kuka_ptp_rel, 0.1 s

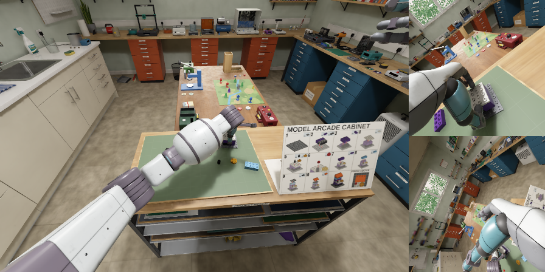R joints 26 60 37 136 -111 83 -55, 515 -416 618, 72 69 -12, 61 -70 -38, 119, tips 21 -14 152, 30 130 154, 6 130 155. L joints 62 3 -59 77 14 -77 51, 776 -187 58, 4 -1 -100, -99 12 -4, 32, tips 23 -21 136, 25 -93 133, 9 -55 84. Torso joints 546. Camera 136 -4 670, 73 -5 -68, -7 -100 0

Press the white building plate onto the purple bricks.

R: PTP_REL {A1 -0.06, A2 -0.08, A3 0.30, A4 0.26, A5 0.11, A6 0.23, A7 0.08}
L: PTP_REL {A1 0.04, A2 0.29, A3 0.31, A4 1.21, A5 0.03, A6 -0.70, A7 0.08}
L: SET_thumb({thumb_x -0.5, thumb_y 1.0, thumb_z 0.7})
